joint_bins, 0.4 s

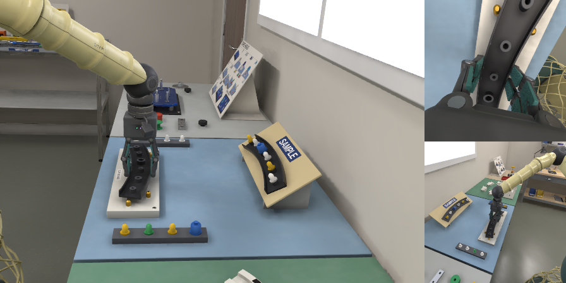R joints 123 18 50 102 -62 -60 -43, 719 9 914, 1 -1 -100, -95 -31 0, 54. Torso joints 574. Camera 1125 -989 1391, -20 92 -35, 97 23 6

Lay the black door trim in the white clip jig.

126 127 126 128 126 131 129 102 128
